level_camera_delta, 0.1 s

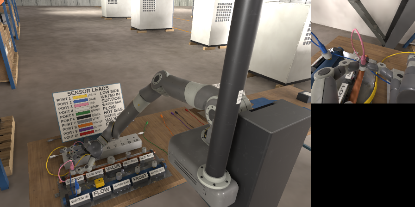R -387 814 854, -67 46 -58, -68 -5 73, 18, tips 0 -22 157, 30 122 159, 0 20 160, -30 127 154. Base. Camera 898, 1 45 89, 100 -3 0

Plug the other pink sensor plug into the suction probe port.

R495496498506501494500t500500500i500503498m500500500r500507493 B500500500
